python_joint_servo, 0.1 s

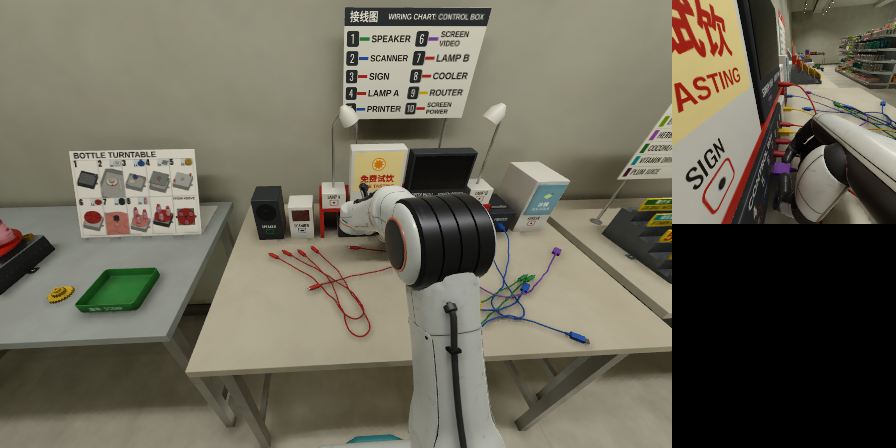R joints -7 27 100 -86 65 146, 746 -110 32, 60 -18 -78, -19 -98 7, 5, tips 20 47 153, 25 83 157, 9 64 89, -14 61 79, -31 59 72. Torso joints 341. Base. Head -3 37. Camera 25 152 622, 80 -4 -60, -5 -100 0
arm.servo_j([-0.124, 0.472, 1.743, -1.504, 1.140, 2.544])
arm.gripper.move(0.005)
arm.move_thumb(0.020, 0.047, 0.153)
arm.move_index(0.025, 0.083, 0.157)
arm.move_middle(0.009, 0.064, 0.089)
arm.move_ring(-0.014, 0.061, 0.079)
arm.move_little(-0.031, 0.059, 0.072)
torso.move(0.341)
base.move(0.000, 0.000, 0.000)
head.move(-0.051, 0.644)

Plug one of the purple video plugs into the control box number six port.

arm.servo_j([-0.120, 0.495, 1.706, -1.500, 1.134, 2.524])
arm.gripper.move(0.000)
arm.move_thumb(0.027, 0.071, 0.143)
arm.move_index(0.031, 0.059, 0.144)
arm.move_ring(-0.014, 0.061, 0.080)
arm.move_little(-0.030, 0.059, 0.072)
